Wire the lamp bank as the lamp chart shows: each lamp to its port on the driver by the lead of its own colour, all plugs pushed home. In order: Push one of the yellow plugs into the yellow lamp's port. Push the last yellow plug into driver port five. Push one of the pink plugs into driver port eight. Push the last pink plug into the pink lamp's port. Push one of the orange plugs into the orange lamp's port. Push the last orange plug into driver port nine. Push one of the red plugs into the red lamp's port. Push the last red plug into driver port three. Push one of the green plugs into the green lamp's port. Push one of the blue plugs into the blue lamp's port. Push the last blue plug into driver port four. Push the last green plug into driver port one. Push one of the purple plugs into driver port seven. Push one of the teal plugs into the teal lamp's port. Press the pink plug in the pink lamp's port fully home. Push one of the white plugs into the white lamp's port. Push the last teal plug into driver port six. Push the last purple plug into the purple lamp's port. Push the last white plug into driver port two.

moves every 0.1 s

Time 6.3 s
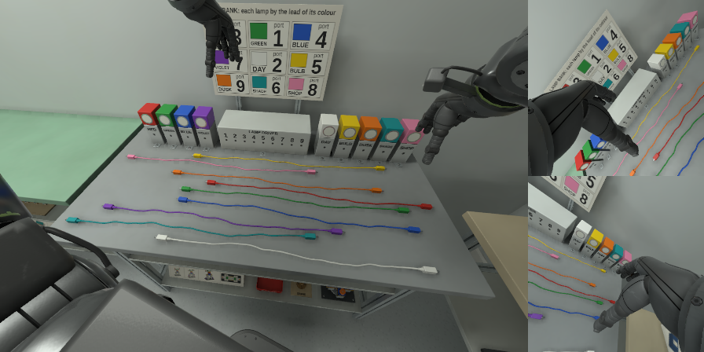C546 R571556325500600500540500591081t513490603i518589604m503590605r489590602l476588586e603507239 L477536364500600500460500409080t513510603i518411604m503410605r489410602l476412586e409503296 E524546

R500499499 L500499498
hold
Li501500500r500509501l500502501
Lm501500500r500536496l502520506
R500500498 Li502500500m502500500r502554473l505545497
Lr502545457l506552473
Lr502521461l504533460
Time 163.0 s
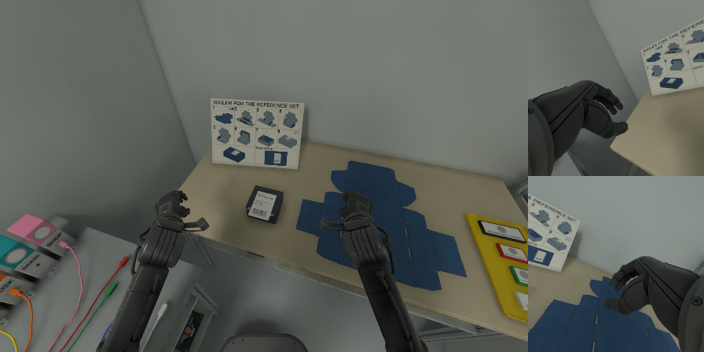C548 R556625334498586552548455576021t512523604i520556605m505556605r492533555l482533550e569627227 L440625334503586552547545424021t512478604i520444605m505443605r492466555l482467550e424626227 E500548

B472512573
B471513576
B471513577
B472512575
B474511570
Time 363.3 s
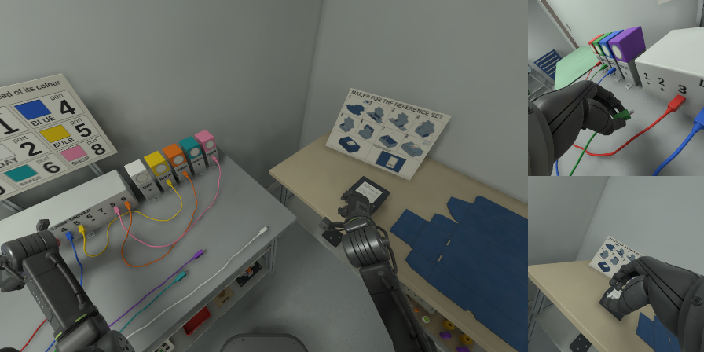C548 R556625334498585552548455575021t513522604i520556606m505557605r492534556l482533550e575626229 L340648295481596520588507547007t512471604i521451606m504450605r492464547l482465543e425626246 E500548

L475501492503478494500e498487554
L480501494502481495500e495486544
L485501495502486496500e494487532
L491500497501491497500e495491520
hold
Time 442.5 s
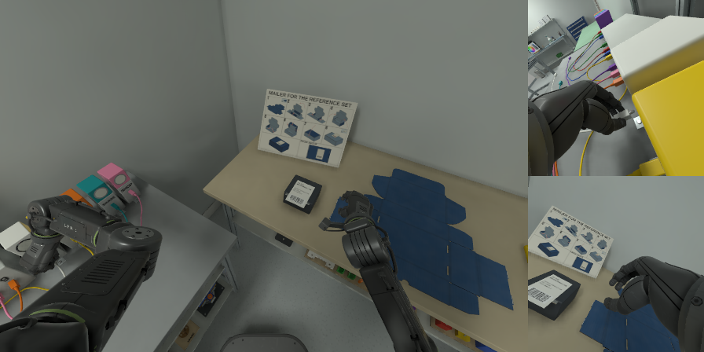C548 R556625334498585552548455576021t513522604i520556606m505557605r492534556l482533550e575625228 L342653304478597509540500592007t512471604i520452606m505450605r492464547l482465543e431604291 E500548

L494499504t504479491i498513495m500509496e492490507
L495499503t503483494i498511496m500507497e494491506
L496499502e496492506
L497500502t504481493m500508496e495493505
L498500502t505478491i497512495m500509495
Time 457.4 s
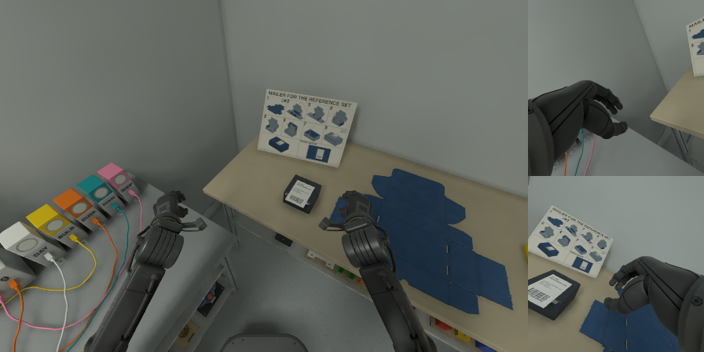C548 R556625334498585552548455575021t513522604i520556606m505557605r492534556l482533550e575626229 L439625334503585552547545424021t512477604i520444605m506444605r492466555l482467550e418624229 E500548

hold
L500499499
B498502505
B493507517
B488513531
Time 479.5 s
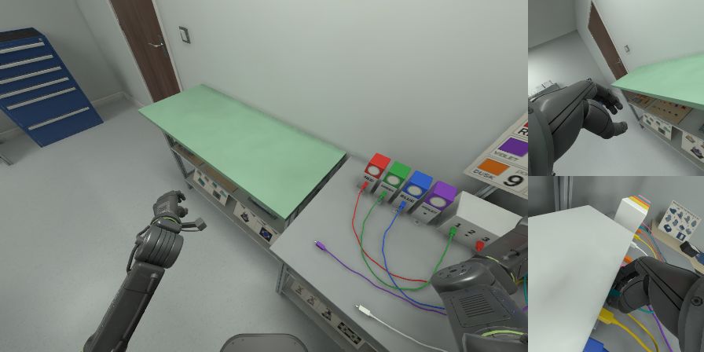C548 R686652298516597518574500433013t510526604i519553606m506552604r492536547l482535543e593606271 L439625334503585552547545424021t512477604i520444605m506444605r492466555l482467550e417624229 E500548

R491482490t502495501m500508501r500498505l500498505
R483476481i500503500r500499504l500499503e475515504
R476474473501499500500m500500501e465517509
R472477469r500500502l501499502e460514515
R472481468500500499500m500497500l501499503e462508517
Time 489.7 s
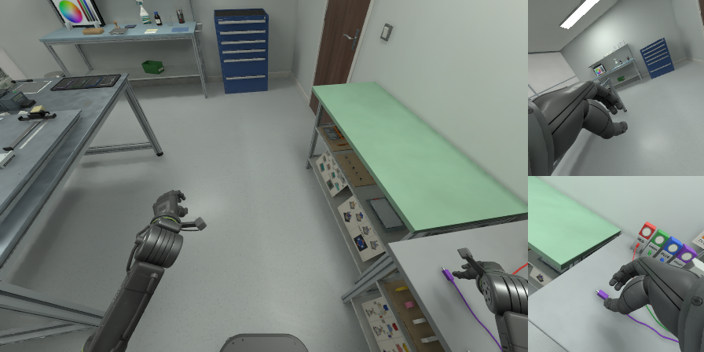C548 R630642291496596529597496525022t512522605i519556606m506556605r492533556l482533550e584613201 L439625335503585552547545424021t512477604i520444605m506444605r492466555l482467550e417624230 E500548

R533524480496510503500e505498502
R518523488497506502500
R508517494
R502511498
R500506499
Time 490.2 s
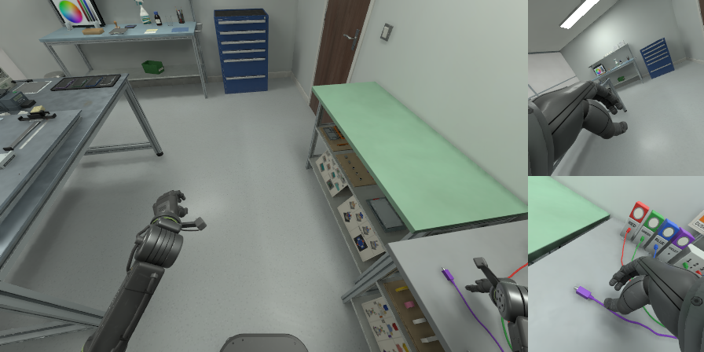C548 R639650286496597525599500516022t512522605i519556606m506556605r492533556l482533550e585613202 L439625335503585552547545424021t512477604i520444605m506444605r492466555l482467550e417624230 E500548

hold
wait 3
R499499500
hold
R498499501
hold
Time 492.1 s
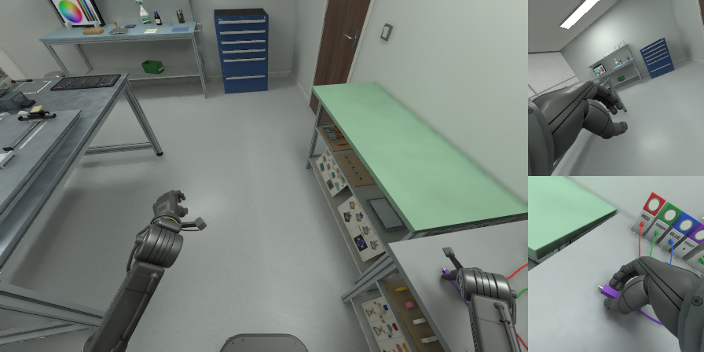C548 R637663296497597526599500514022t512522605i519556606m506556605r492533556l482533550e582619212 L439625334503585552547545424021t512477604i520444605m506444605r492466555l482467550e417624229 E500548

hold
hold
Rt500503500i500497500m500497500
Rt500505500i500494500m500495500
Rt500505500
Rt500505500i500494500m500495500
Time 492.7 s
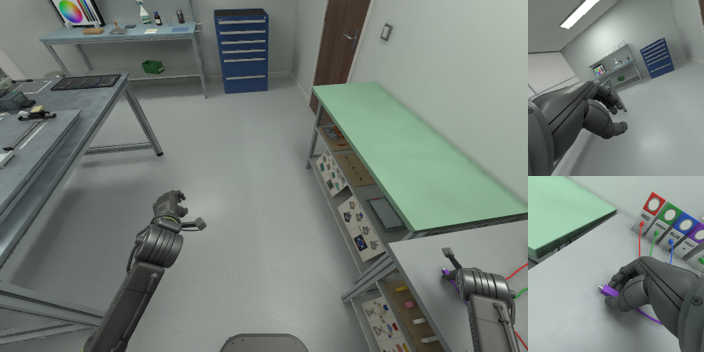C548 R637663296497597526599499514012t512526605i520551606m506552605r492533556l482533550e582619213 L439625335503585552547545424021t512477604i520444605m506444605r492466555l482467550e417624229 E500548

Rt500505500i500494500m500495500
Rt501500500i500494500m500495500
Rt501506498i500497498m499498499
Rt502517494i499493497m499495497r500500498l500500498
Rt503526489i498490495m499492495
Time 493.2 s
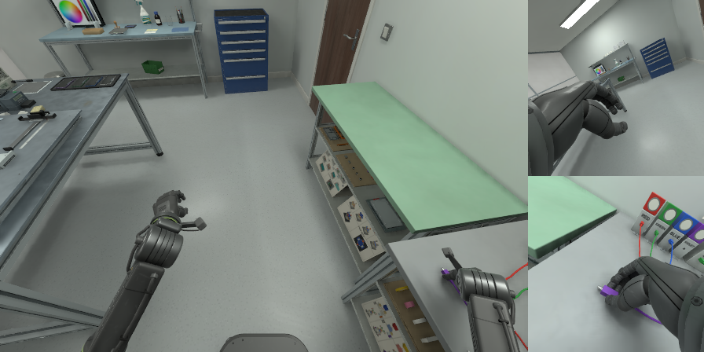C548 R637663296497597526599499514008t513528604i520548606m505549605r492533555l482533549e582619212 L439625335503585552547545424021t512477604i520444605m506444605r492466555l482467550e417624229 E500548

R500500500t503526489i498488495m499490495r500500497l501500498
Ri497487495l501501498
Rm499489495r500500498
Rr500500498l500500498
Rr500500498l500500498
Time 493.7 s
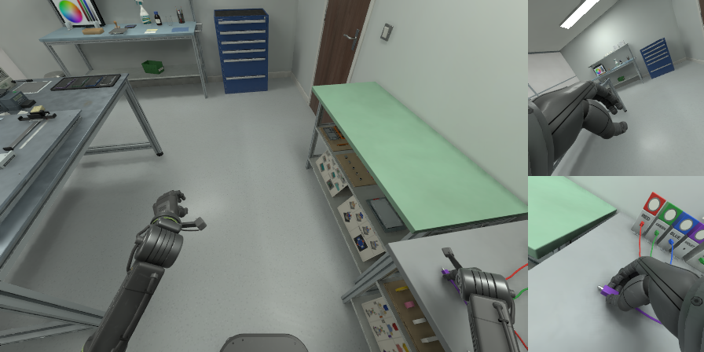C548 R637663296497597526599499514007t512529604i519549606m505549605r492533551l483533546e582619213 L439625335503585552547545424021t512477604i520444605m506444605r492466555l482467550e417624229 E500548

Rt502518493i499490496m500493497r500500498
Rr500500498l500500498
Rr500500498
R500495499i498491496l500501498
R500486499
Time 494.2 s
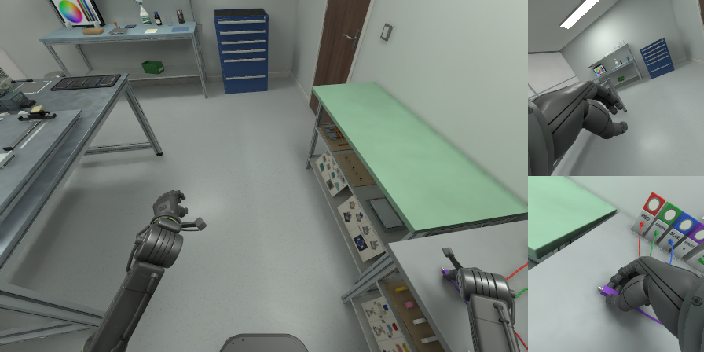C548 R637662296497597526599499514008t512528604i520548605m505549605r492533549l482534543e582619213 L439625335503585552547545424021t512477604i520444605m506444605r492466555l482467550e417624229 E500548

R500476500r499501499e508494496
R499469499
R499467500
R499470499
R499478500t503520492i498489496m500491496r500501499l500501500
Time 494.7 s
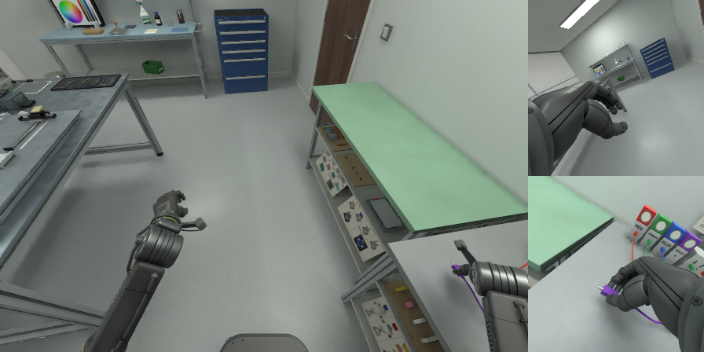C548 R637651296497597526599499513008t512529604i520548605m505549605r491534548l482534543e585617211 L439625335503585552547545424021t512477604i520444605m506444605r492466555l482467550e417624229 E500548

R500487499t502518494i498490497m500492497
hold
Rm499492496r500501500
hold
R499499500
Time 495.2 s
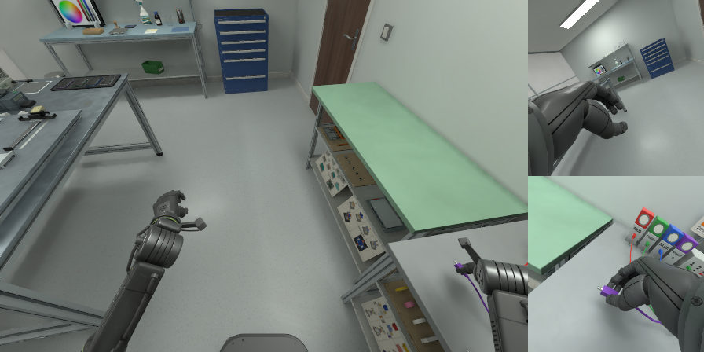C548 R637649296497597526599499514008t512528605i520548606m506549605r492535547l482535543e586616211 L439625335503585552547545424021t512477604i520444605m506444605r492466555l482467550e417624229 E500548

hold
B500499500
B505493500
Rt503518493 B512481499
B520467498
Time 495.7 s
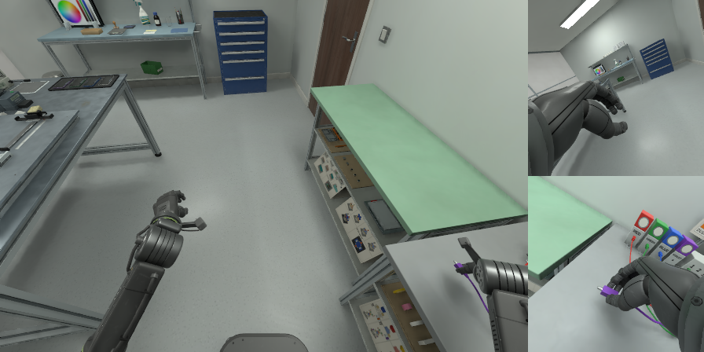C548 R638647297498596526599499513008t512528605i520548606m506549605r492536547l482535543e587617212 L440625335503585552547545424021t512477604i520444605m506444605r492466555l482467550e418624230 E500548

B526458498
B529454498
B528455498
B524461498
B518472499
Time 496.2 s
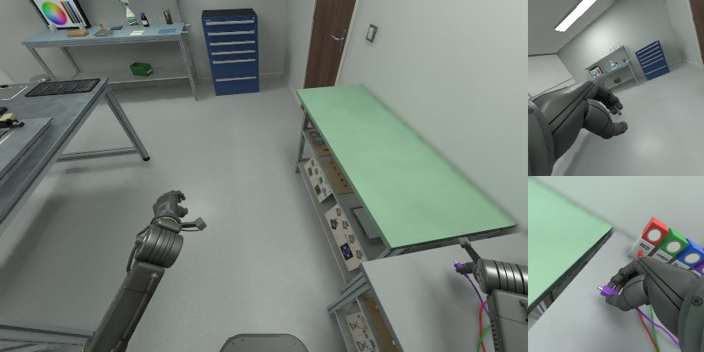C548 R636649296497597526599500514008t512528604i520548606m506549605r492536547l482535543e583616209 L438625334502586552547545424021t512477604i520444605m506444605r492466555l482467550e414624227 E500548

B509486499
hold
hold
hold
hold
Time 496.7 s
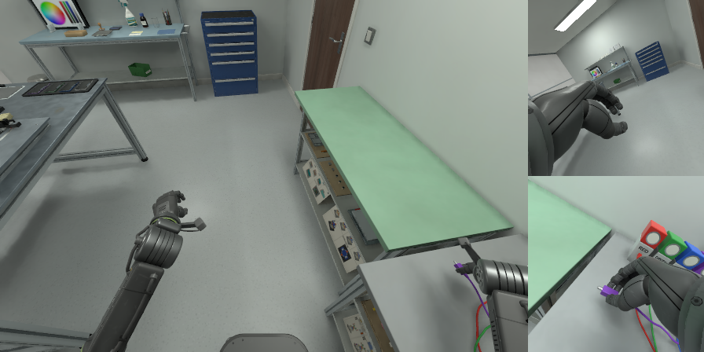C548 R637648296497597526599499513008t512528604i520548606m506549605r492536547l482535543e587617212 L439625335503585552547545424021t512477604i520444605m506444605r492466555l482467550e418624230 E500548

hold
hold
Rt504518493
hold
hold
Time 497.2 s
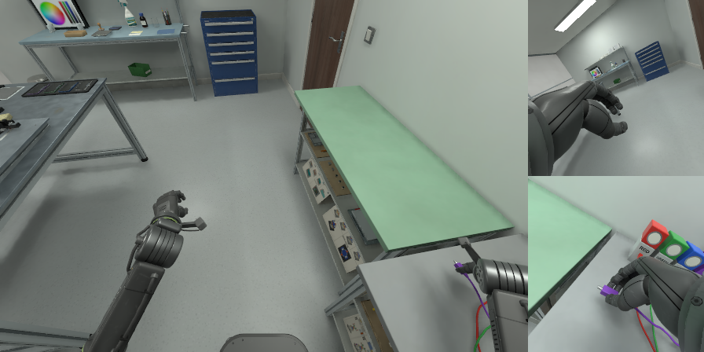C548 R637648296497597526599499514008t513528604i520548606m506549605r492536547l482535543e586617212 L439625335503585552547545424021t512477604i520444605m506444605r492466555l482467550e417624230 E500548

hold
hold
R507499494500505498500
R516498488500510497500
R526498480500516495500
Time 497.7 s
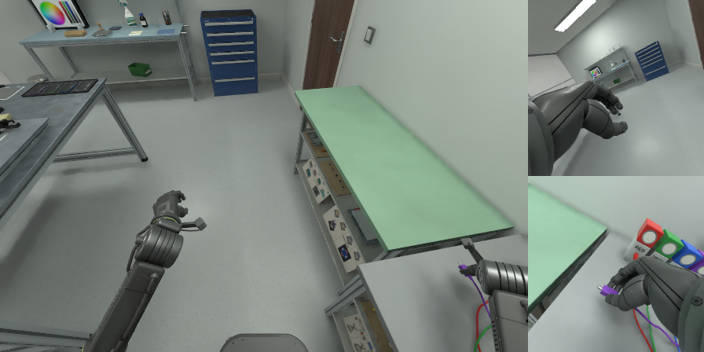C548 R640648294501597526600498507008t513528604i520548606m506549605r492536547l482535543e586617212 L439625335503585552547545424021t512477604i520444605m506444605r492466555l482467550e417624229 E500548

R533498475500520493500
R535498471499522492500t503519493i497489495
R535498469499523492500t503521491i497487494m499491495
R530498467499524493500t503524490i497486494m499490495e497503505
R526498465499525493500t504525489m499490495e495504506
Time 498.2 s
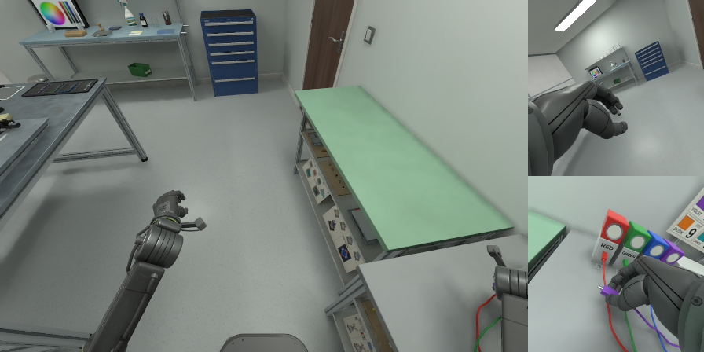C548 R654648282517596522596488476007t513529604i519548605m506549604r492536547l482535543e584619213 L439625335503585552547545424021t512477604i520444605m506444605r492466555l482467550e417624229 E500548

R520498463499525494500e487509510
R515498461498525494500e473518522
R510499459498526496500e463523534
R507500458498526497500e460523542
R506501458499526498500e466518546
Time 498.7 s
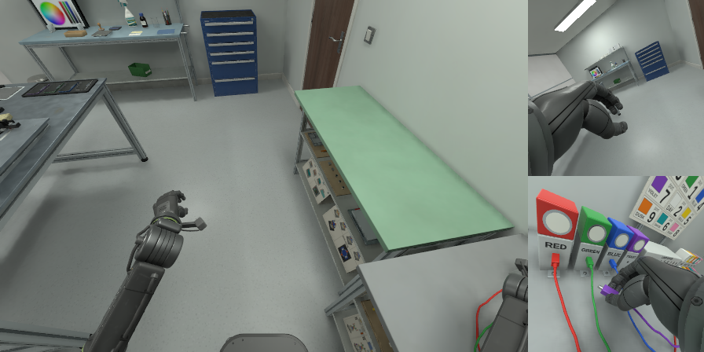C548 R661647266529595513581482444007t513529604i519549606m505549604r492536547l482535543e574625222 L439625335503585552547545424021t512477604i520444605m506444605r492466555l482467550e417624229 E500548

R506501459499526499500e474512547
R507501461500526501500t503524489e484506548
R509500463501526502500e493501548
R510501465503525503500e502497548
R512501467504525503500e509493547
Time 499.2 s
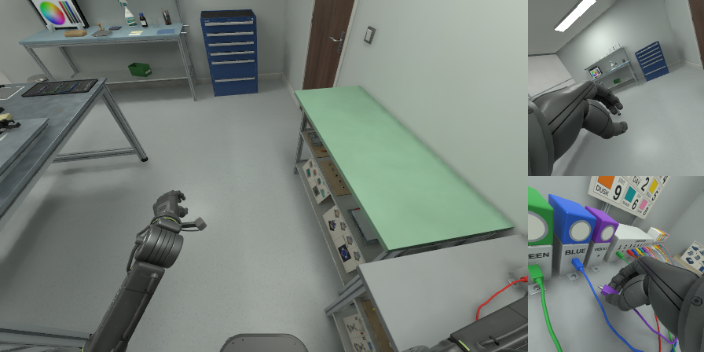C548 R665647250530595504557485419007t513529604i519549606m505549604r492536547l482535543e568628241 L439625334503585552547545424021t512477604i520444605m506444605r492466555l482467550e417624229 E500548

R514501470505525503500e516488547
R516501473506525503500t502524490e523483546
R517501476507524504500e529480541
R517501479507522504500e532478534
R515501483506519503500e529480525
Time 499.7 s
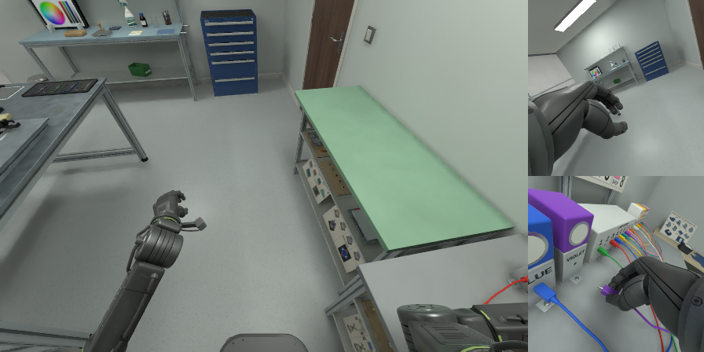C548 R671648240526596504527496404007t513529604i519549606m505549605r492536547l482535543e577621258 L439625334503585552547545424021t512477604i520444605m506444605r492466555l482467550e417624229 E500548

R511501487505514502500e523483518
R506500492503509501500
hold
Rt501517493i499489495m500493497r500501499
Rt501517494i499489496
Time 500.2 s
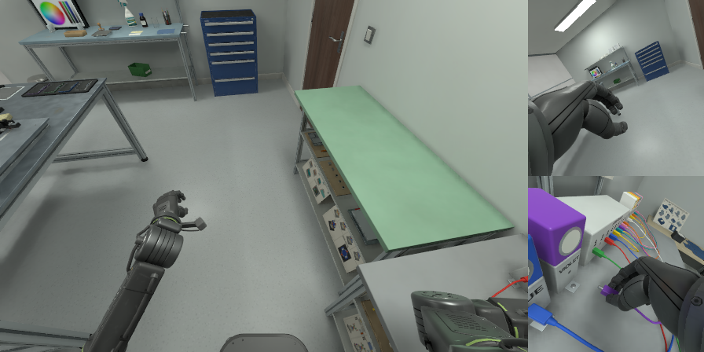C548 R674649238525597504517500402008t512528604i519548605m506549605r492536547l482535543e583617263 L439625334503585552547545424021t512477604i520444605m506444605r492466555l482467550e417624229 E500548

hold
Rm499493497
hold
R499499498
R500499497
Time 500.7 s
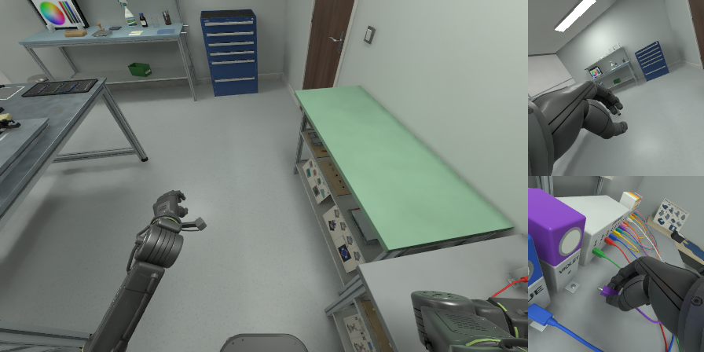C548 R674649237526597504517500402008t511528605i520548605m506549605r492536547l482535543e583617263 L439625334503585552547545424021t512477604i520444605m506444605r492466555l482467550e417624229 E500548

hold
hold
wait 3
Rt503518493i498491496
hold
hold
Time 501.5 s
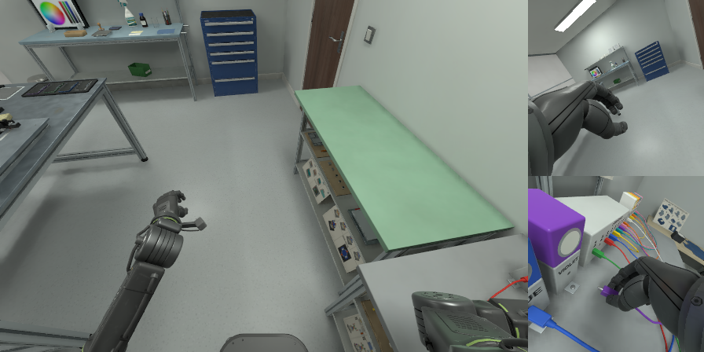C548 R674649237526597504517500402008t512528604i519548605m506549605r492536547l482535543e583617263 L439625334503585552547545424021t512477604i520444605m506444605r492466555l482467550e417624229 E500548

hold
R508504500500504501500e512491505
R517507501500507502500e525481509
R526510502500509503500e536473510
R529509503500509503500t504520492i499489496m499491496e539470507
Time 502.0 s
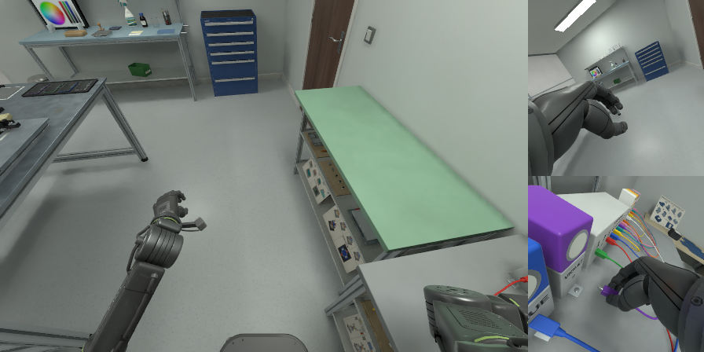C548 R678651237524597503511500401008t512528604i519548605m506549605r492536547l482535543e589612265 L439625334503585552547545424021t512477604i520444605m506444605r492466555l482467550e417624229 E500548

R527506503t504522491i498488495m499490495e535471504
R522502503t504525489i498487494m499489494e528475503
R516499502e519480502
R510498502500501500500m499489495e514486502
R507498501e510489502
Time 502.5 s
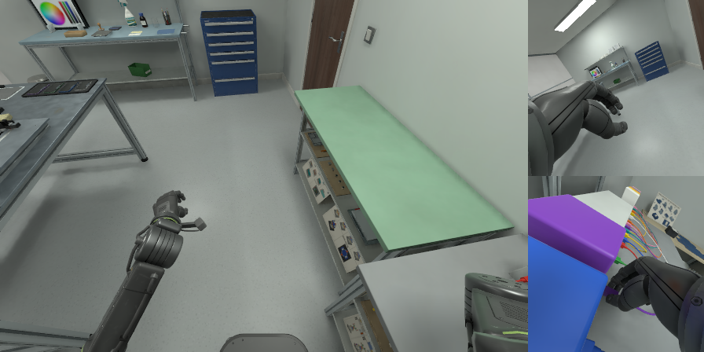C548 R687653239522598501506500400007t512529604i520548605m506549605r492536547l482535543e600602266 L438625334503585552547545424021t512477604i520444605m506444605r492466555l482467550e417624229 E500548

R506499501t503518494i498491497m499493497e508491500
R505499501e506493500
R504499501
Rt505520492i498489495m499491495
Rt505522491i498488495m499489495
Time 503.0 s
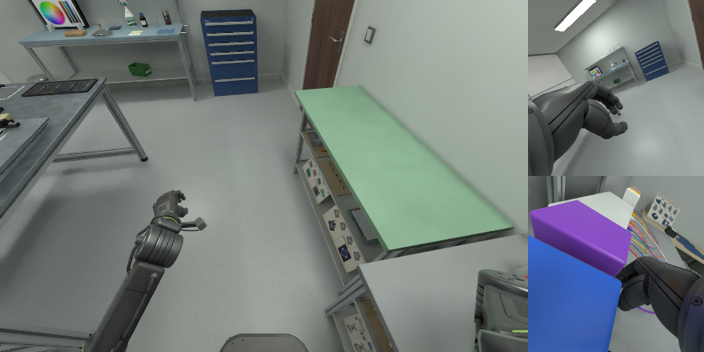C548 R690652240522598501505500400008t511529604i519548605m506550605r492536547l482535543e603600266 L439625335503585552547545424021t512477604i520444605m506444605r492466555l482467550e418624229 E500548

Rt506525489i498487494m499488494
Ri498487495
hold
hold
R502500501t508534481i496481491m497483491
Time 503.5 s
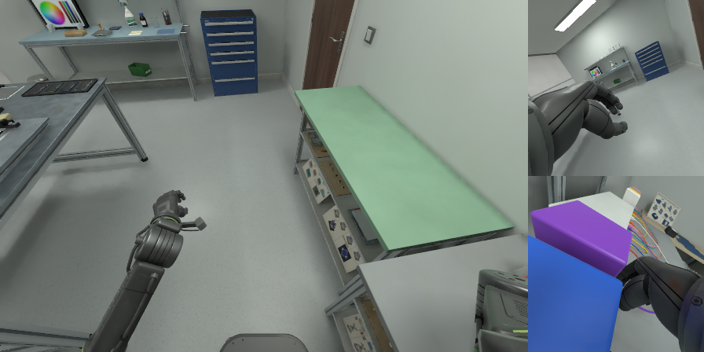C548 R690652240522598501505500400007t511529604i520548605m507550605r492536547l482535543e603599266 L439625335503585552547545424021t512477604i520444605m506444605r492466555l482467550e418624229 E500548

R504501502t509540474i496478488m497480488
R505501503t509541473i495476487m497479487
R507501503m497478487
R507501503t510540473m498478487
R508502503501499499500
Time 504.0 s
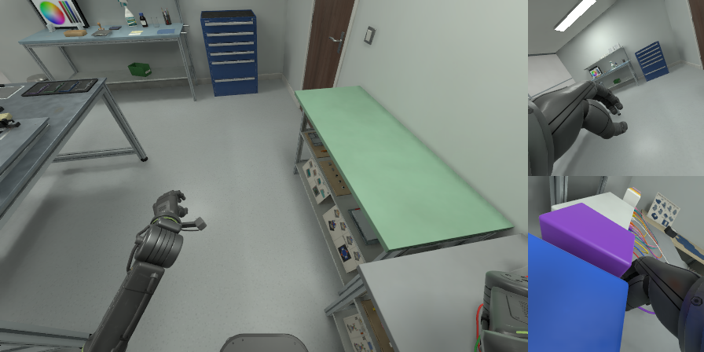C548 R691652241522598501505500400006t510530604i519548605m505550605r492536547l482535543e606598266 L439625335503585552547545424021t512477604i520444605m506444605r492466555l482467550e418624230 E500548

R508502503
R509502504t509540473i496476488
R507502503
R505502502
R505502501
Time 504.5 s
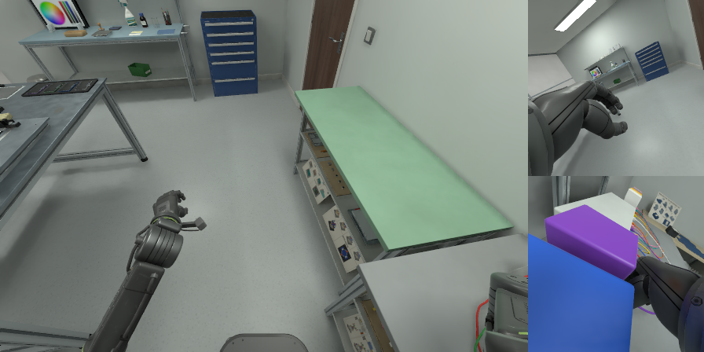C548 R692652241522597501505500400006t509531603i519549606m505550605r492536547l482535543e607598265 L439625335503585552547545424021t512477604i520444605m506444605r492466555l482467550e418624230 E500548

R505501501
hold
R505501503
hold
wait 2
R501501501500500500500t508532483i497481491m499482491
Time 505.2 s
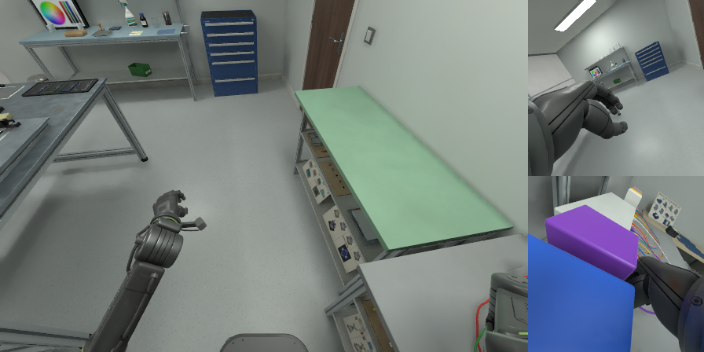C548 R692652241522597501505500400006t509531603i520549606m505551605r492536547l482535543e607598265 L439625335503585552547545424021t512477604i520444605m506444605r492466555l482467550e418624230 E500548

R498500499t502512496i499493498m500494498
R498500499t500499500i501500500m500501500
Ri501501500
R499499499t500499500i500502500m500501500
R498497499t500498499i499502499m500501499
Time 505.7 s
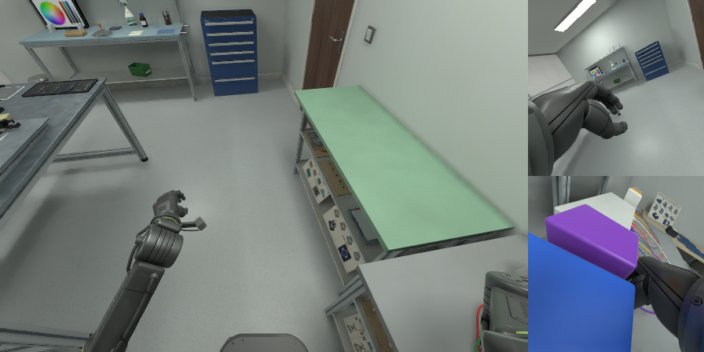C548 R691652240522597501505500400011t509529604i520552606m505553606r492536547l482535543e604598265 L439625334503585552547545424021t512477604i520444605m506444605r492466555l482467550e417624229 E500548

R493490498t501494500i500505499m500505499r500499501l500499501e494499511
R486482497t502493500i500505499m500506499l500500502e486499522
R474476495501497499500t503495501m500504500r500498505l500499503e474504532
R464475492500495498500i500501500m500499500r500499503l501497504
R459476491500493498500r500499503l501498504
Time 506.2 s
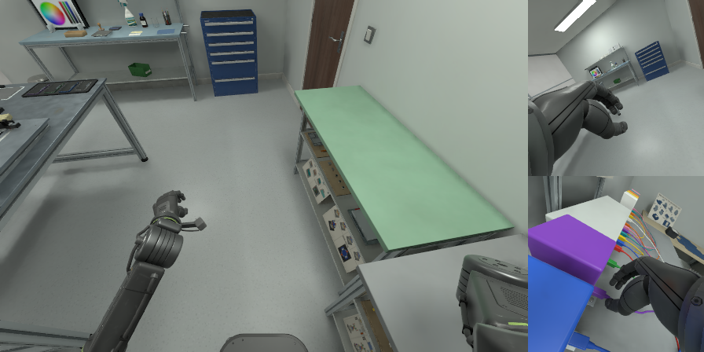C548 R684646239523597503508501400023t511522604i519557605m505558605r492534550l482534546e597600274 L438625334502585552547545424021t512477604i520444605m506444605r492466555l482467550e417624229 E500548

R459480491499493498500t501500500r500499505
R467485493499493498500l500500502
R477490495
R486494496500497499500l500500501
R491496497
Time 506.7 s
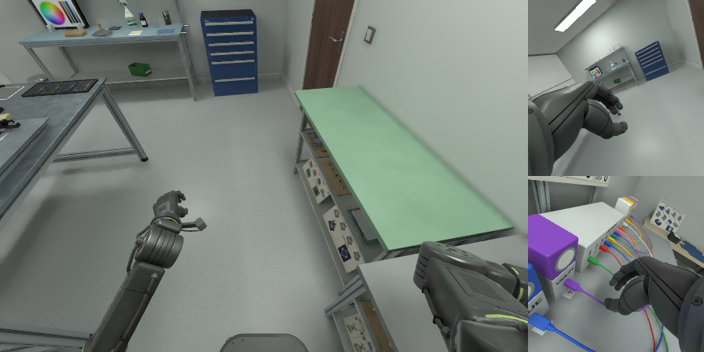C548 R673640237526597504516500401021t512522604i519556605m505556605r492533555l482533549e585604281 L439625334503585552547545424021t512477604i520444605m506444605r492466555l482467550e417624229 E500548

hold
hold
hold
hold
R496498509499495499500
R492497520497490497500
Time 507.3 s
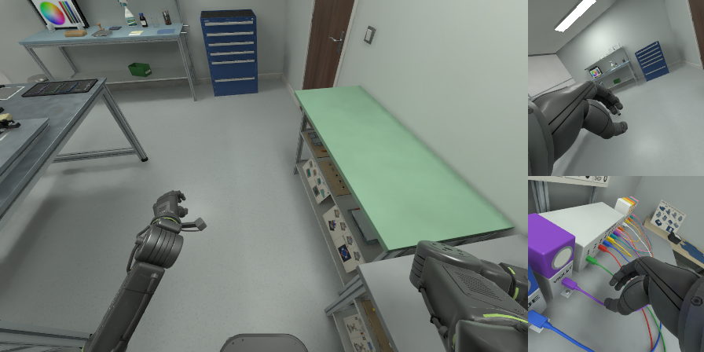C548 R671640237526597505518500402021t512522604i519556605m505556605r492533555l482533550e583604282 L439625334503585552547545424021t512477604i520444605m506444605r492466555l482467550e417624229 E500548

R488496534496485494500
R485495543495481492500
R483494549495479491500
R482494550494477491500
R481495551495477491500
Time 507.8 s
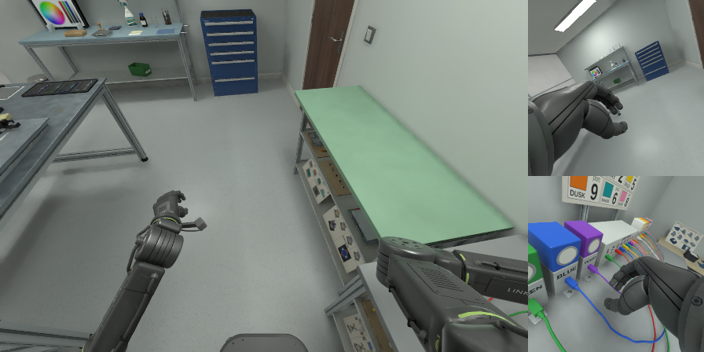C548 R666638254534594506542490410021t512522604i519556605m505556605r492533555l482533550e567608286 L439625334502585552547545424021t512477604i520444605m506444605r492466555l482467550e417624229 E500548

R480495550495477491500
R479495551496477491500e455513492
R479494551496477490500e459522477
R478494551497476491500e465529463
R476495551497476491500e472531453
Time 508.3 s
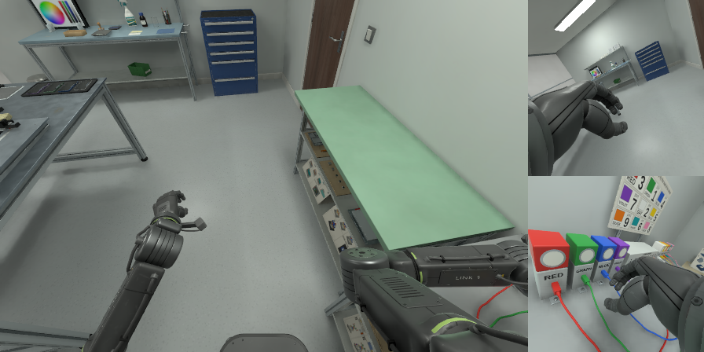C548 R658635275544589512566477429021t512522604i519556605m505556605r492533555l482533550e549615281 L439625334503585552547545424021t512477604i520444605m506444605r492466555l482467550e417624229 E500548

R474496551498476492500e479529449
R472497550499476492500e487527447
R470497549499475492500e494524446
R468496548499475492500e501521445
R465496546499475493500e508517444
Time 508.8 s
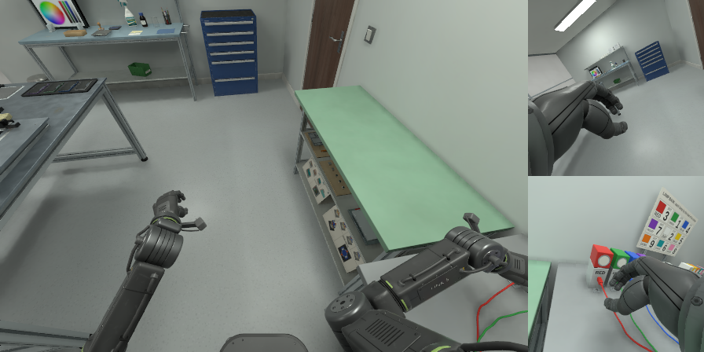C548 R647633297548584524583466456021t512522604i519556605m505556605r492533555l482533550e544625260 L439625334503585552547545424021t512477604i520444605m506444605r492466555l482467550e417624229 E500548

R462496544500475494500e516514445
R458496541500474495500e522511446
R455496539499474495500e528508449
R452496536499474496500e534504452
R449496534499474496500e540499457
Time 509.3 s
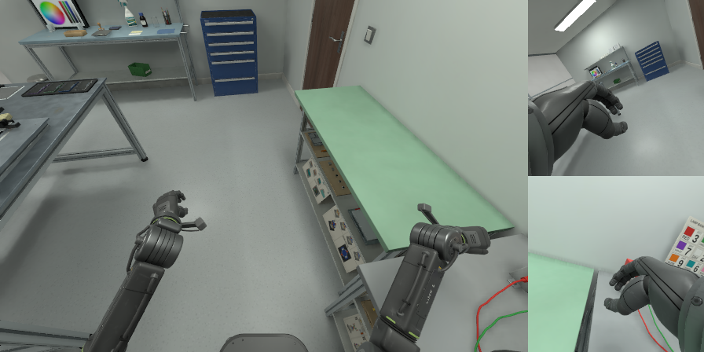C548 R630630315544581539590458487021t512522604i519556605m505556605r492533555l482533550e552630240 L439625334503585552547545424021t512477604i520444605m506444605r492466555l482467550e417624229 E500548

R446496531499474497500e545495462
R445496528499474497500e547492469
R444496524498474497500e538492477
R443496521498474498500e525494484
R442495517497474498500e515496489
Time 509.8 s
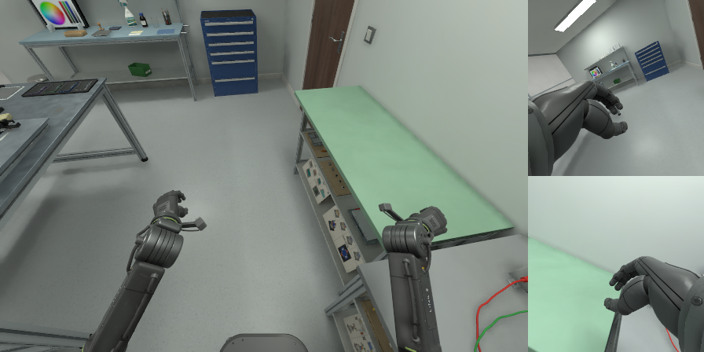C548 R607629328532580551586453520021t512522604i519556605m505556605r492533555l482533550e567628228 L439625334503585552547545424021t512477604i520444605m506444605r492466555l482467550e417624229 E500548

R441494514497474498500e510497491
R441494510496474498500e510496492
R441494507496474498500e510496493
R440494504496474498500e511496495
R440494502496474498500e512497498
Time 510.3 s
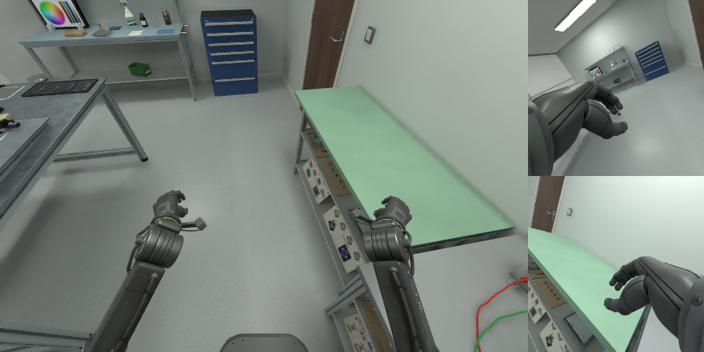C548 R582627333515582555572453551021t512522604i519556605m505556605r492533555l482533550e570627225 L439625334503585552547545424021t512477604i520444605m506444605r492466555l482467550e417624229 E500548

R441494501495475498500e512497502
R443494500495476498500e512497506
R452495500496480499500
R463496500497484499500
R478498500
